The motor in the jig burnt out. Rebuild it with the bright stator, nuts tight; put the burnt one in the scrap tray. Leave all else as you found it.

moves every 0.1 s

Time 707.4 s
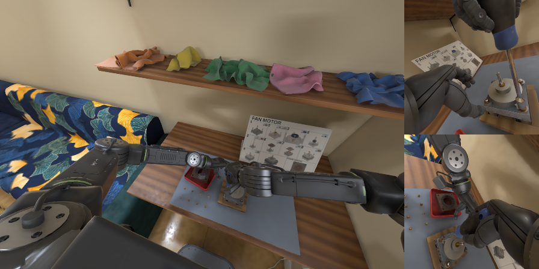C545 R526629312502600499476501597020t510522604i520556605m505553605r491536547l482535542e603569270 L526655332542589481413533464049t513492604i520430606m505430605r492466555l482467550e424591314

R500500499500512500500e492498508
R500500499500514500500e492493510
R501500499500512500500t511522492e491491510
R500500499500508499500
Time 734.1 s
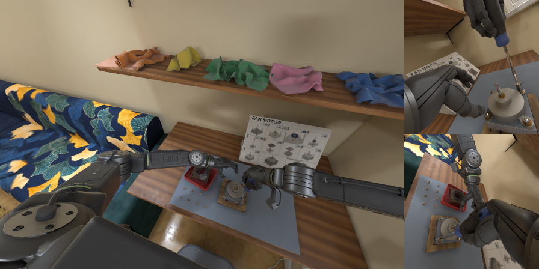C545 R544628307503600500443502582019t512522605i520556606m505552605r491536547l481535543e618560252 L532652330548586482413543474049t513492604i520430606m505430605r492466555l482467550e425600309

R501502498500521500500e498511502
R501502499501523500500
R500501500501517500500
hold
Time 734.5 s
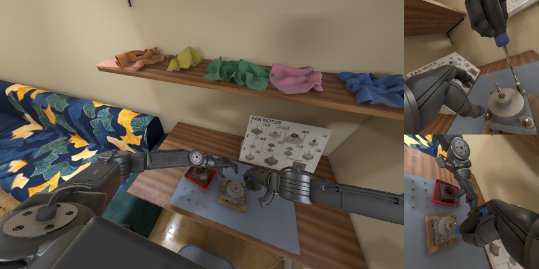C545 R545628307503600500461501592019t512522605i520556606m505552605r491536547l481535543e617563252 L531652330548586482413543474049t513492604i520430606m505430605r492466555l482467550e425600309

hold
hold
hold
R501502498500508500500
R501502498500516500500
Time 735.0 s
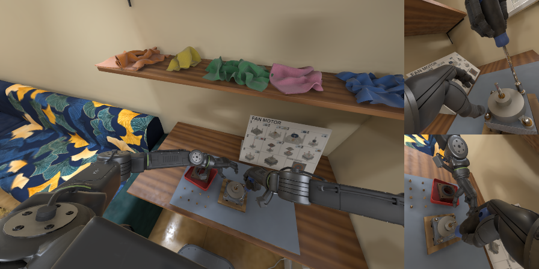C545 R545628307503600500465501594019t512522605i520556606m505552605r491536547l481535543e617564252 L531652330548586482413543474049t513492604i520430606m505430605r492466555l482467550e425600309

R501502499501522500500
R501502499501523499500
R500501499501518499500
hold
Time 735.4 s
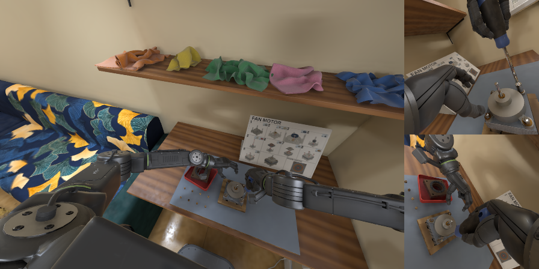C545 R545629307503600499488501599020t512522605i520556606m505552605r491536547l481535543e615568254 L531652330548586482413543474049t513492604i520430606m505430605r492466555l482467550e425600308

hold
hold
R500499499
hold
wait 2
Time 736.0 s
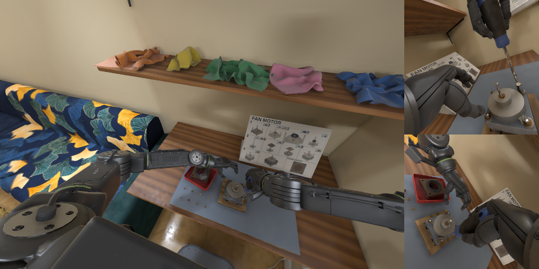C545 R545629307503600500492501600020t512522605i520556606m505552605r491536547l481535543e615568255 L531652330548586482413543474049t513492604i520430606m505430605r492466555l482467550e425599308

R500500500
hold
hold
R500500499
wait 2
R500499499500505500500
R500499499500509500500e496499507
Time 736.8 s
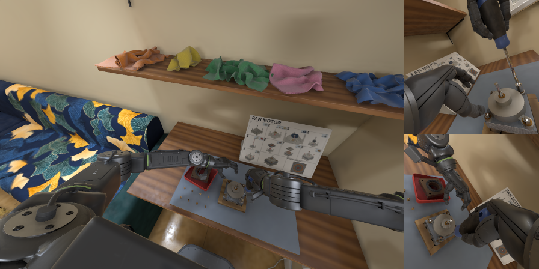C545 R545629307503600499493501600020t512522605i520556606m505552606r491536547l481535543e614569255 L531652330548586482413543474049t513492604i520430606m505430605r492466555l482467550e425600308

R500499499500513500500e494497511
R500499499501514499500e493493514
R500499499501511499500
hold
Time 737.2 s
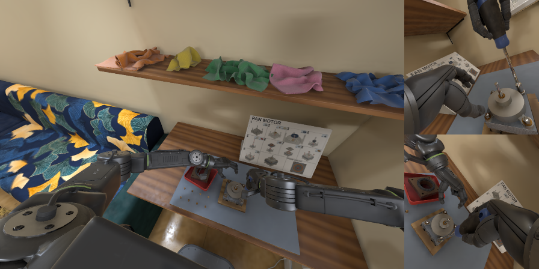C545 R545629307503600499507501600019t511522605i520556606m505552606r491536547l481535543e612568259 L531652330548586482413543474049t513492604i520430606m505430605r492466555l482467550e425600308

hold
hold
hold
R500499499500491500500t504522493i498484494
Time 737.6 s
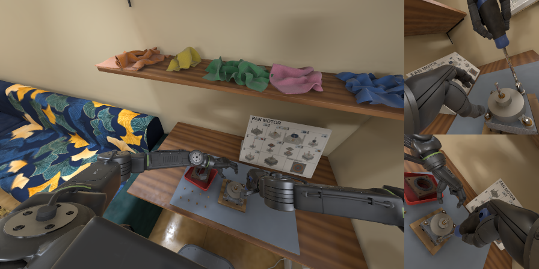C545 R545629307503600499509501600020t512522605i520556606m505552606r491536547l481535543e612567259 L531652330548586482413543474049t513492604i520430606m505430605r492466555l482467550e425600308

R499499499500483500500
R499499499500478500500t504521493m500495498
R499498499500478500500t503520494i497485495
R499497499500481500500m500496499e507488492
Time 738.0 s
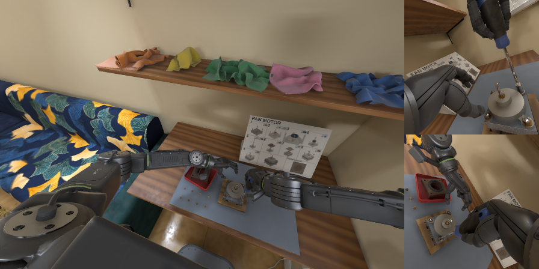C545 R545629307503600499486501599020t513522605i521556606m505552606r491536547l481535543e614565256 L531652330548586482413543474049t513492604i520430606m505430605r492466555l482467550e425600308

R499496500501484500500
R499495500500489500500
R499495500500493500500
hold
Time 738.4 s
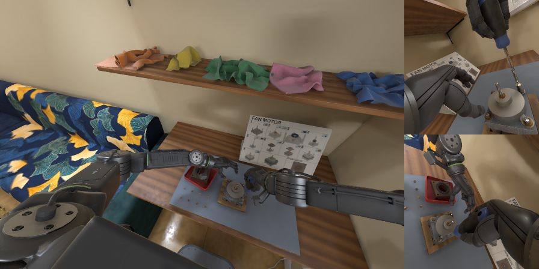C545 R545628307503600500474501596020t515521605i521556606m505552606r491536547l481535543e616562254 L531652330548586482413543474049t513492604i520430606m505430605r492466555l482467550e425599308

hold
Rt499519494m500497498
hold
hold
R499496498500495500500
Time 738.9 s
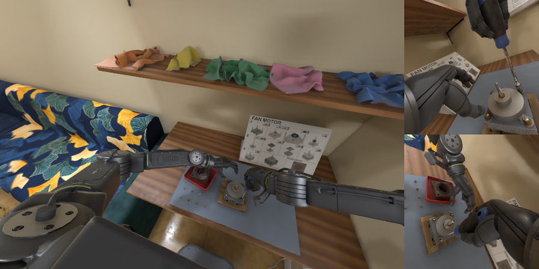C545 R545628307503600500473501596020t514522605i521556606m505552606r491536547l481535543e616562254 L531652330548586482413543474049t513492604i520430606m505430605r492466555l482467550e425599308

R499496499500491500500
R499496499501491500500
R499496499501494500500
hold
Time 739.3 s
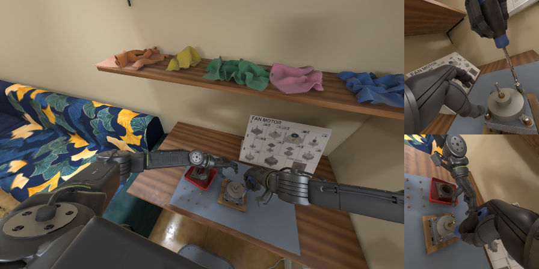C545 R545628307504600500466501594020t514522605i521556606m504552606r491536547l481535543e616561253 L531652330548586482413543474049t513492604i520430606m505430605r492466555l482467550e425599308

hold
Rt498519495i498485495
hold
R499496498500497500500
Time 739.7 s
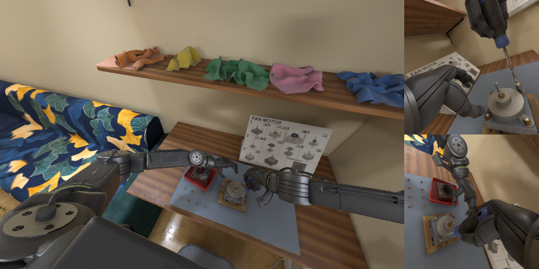C545 R545628307503600501465501594020t513522605i521556606m504552606r491536547l481535543e616561253 L531652330548586482413543474049t513492604i520430606m505430605r492466555l482467550e425599308

R498496498500492500500
R499496499500491500500
R499496499500493500500
hold
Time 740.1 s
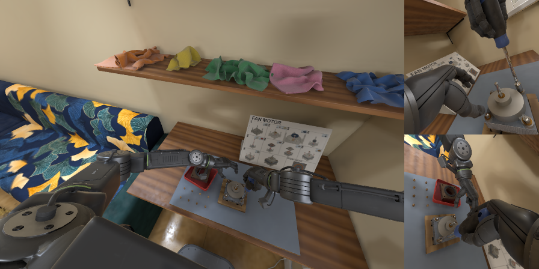C545 R545628307504600501458501591020t512522605i521556606m505553606r491536547l481535543e617560253 L531652330548586482413543474049t513492604i520430606m505430605r492466555l482467550e425599308

hold
hold
hold
R499497499500514500500
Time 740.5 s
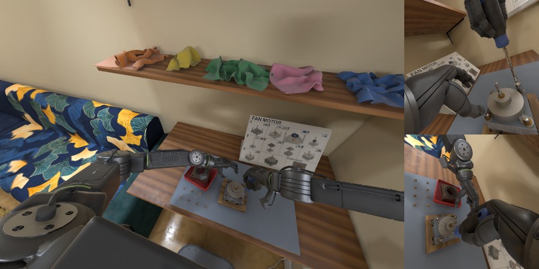C545 R545628307503600500457501590020t512522605i521556606m505553606r491536547l481535543e617560252 L531652330548586482413543474049t513492604i520430606m505430605r492466555l482467550e425599308

R500497498500526500500e494510509
R500497498501526500500
Rt503518494
R500499500501507500500
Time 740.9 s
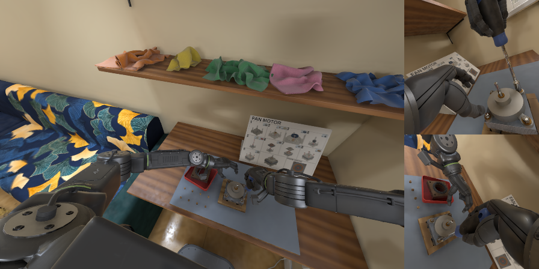C545 R545628307503600500480501598020t511522605i522556606m505553606r491536547l481535543e616563255 L531652330548586482413543474049t513492604i520430606m505430605r492466555l482467550e425600308

hold
hold
hold
R499498498t504517495i497487495
R499497498t504516496i497487496
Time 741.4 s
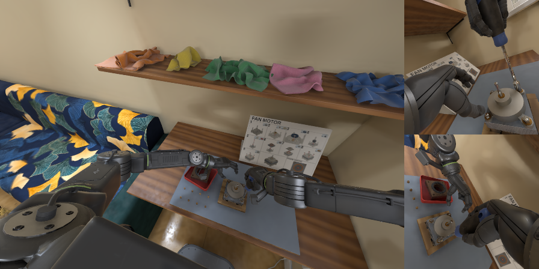C545 R545628307503600500481500598020t511522605i522556606m505553606r491536547l481535543e615563255 L531652330548586482413543474049t513492604i520430606m505430605r492466555l482467550e425600308

R499494498m501497499
R500493499t503515496i497488496
R500491499i497487496
R500491499499500500500
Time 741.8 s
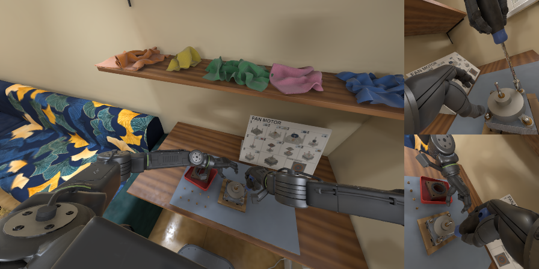C545 R545626307503600500481500598020t512522605i521556606m505553606r491536547l481535543e616562255 L531652330548586482413543474049t513492604i520430606m505430605r492466555l482467550e425600308

hold
Rt502515496
R499498499i497488496
hold
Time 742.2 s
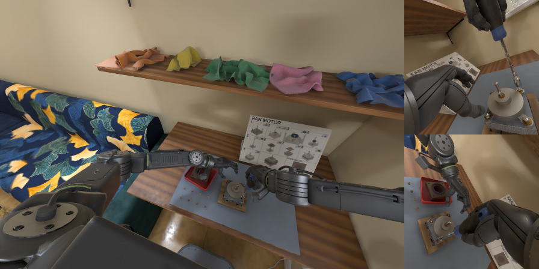C545 R545625307503600499481501598020t512522605i521556606m505553606r491536547l481535543e616561255 L531652330548586482413543474049t513492604i520430606m505430605r492466555l482467550e425600308

hold
hold
R494498503
R488498508
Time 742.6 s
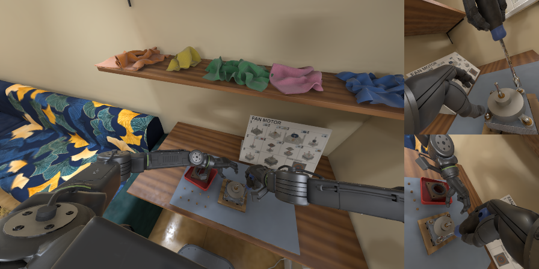C545 R544624308503600499481501598020t512522605i520556606m505553606r491536547l481535543e615561255 L531652330548586482413543474049t513492604i520430606m505430605r492466555l482467550e425600308

R481498512
R478499513e484501524
R479500511e484501522
R483502508e486501518
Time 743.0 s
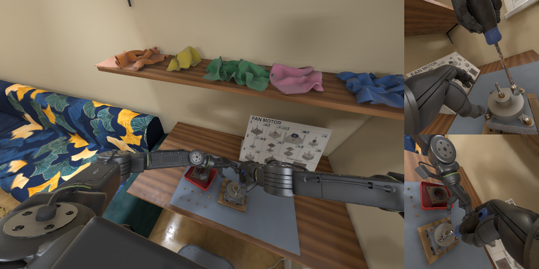C545 R538624312503600499481502598020t512522605i520556606m505553606r491536547l481535543e611562262 L531652330548586482413543474049t513492604i520430606m505430605r492466555l482467550e425600308

R489504504
R495506501
R499505500
hold
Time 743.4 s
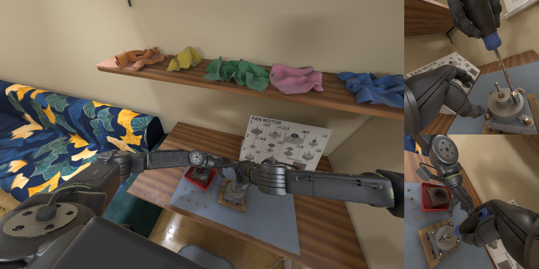C545 R536626313503600499481501598020t512522605i520556606m505553606r491536547l481535543e608563265 L531652330548586482413543474049t513492604i520430606m505430605r492466555l482467550e425600308

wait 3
Rt501507499i499494499m500499500
Rt500499500i500499500m500499500
Ri500501500m500501500
Rt500499500i500502500m500502500
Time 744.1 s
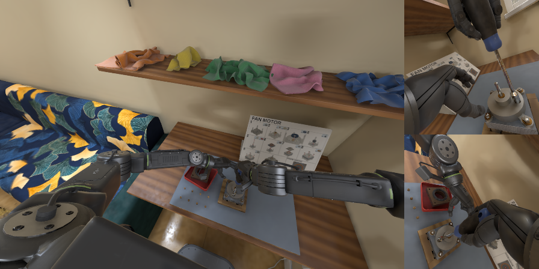C545 R536627313503600499481501598023t512520605i521557606m505553606r491536547l481535543e608563265 L531652330548586482413543474049t513492604i520430606m505430605r492466555l482467550e425600308

Rt500499500i500502500m500503500
Rt500498500i500502500m500503500
Rt500492499i499507499m500511499r500498502l501499502
Rt500493499i499506499m500509499r500498503l500499503
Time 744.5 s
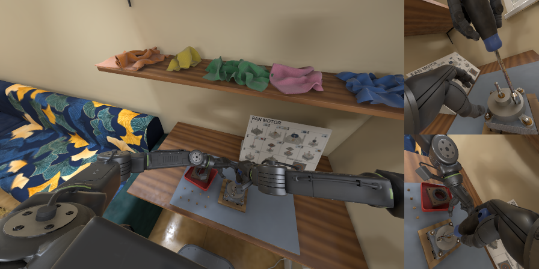C545 R536626313503600499481501598029t512517605i521561606m505558606r491536548l482535543e608563265 L531652330548586482414543474049t513492604i520430606m505430605r492466555l482467550e425600308

Rt500496499r500499506l501498504
Ri500501500r500499505l500500503
Rt500501500l500500502
Rr500499502l500500501
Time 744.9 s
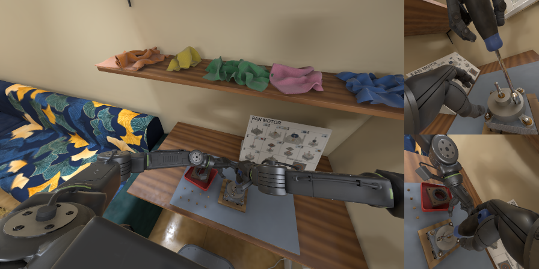C545 R536626313503600499481501598039t512513604i520565605m505565605r492534553l482534547e608563265 L531652330548586482413543474049t513492604i520430606m505430605r492466555l482467550e425600308

R499499498500500501500r500500502l500500501
R497497497501500502500
R497497497501500503500l500500501
R497500498
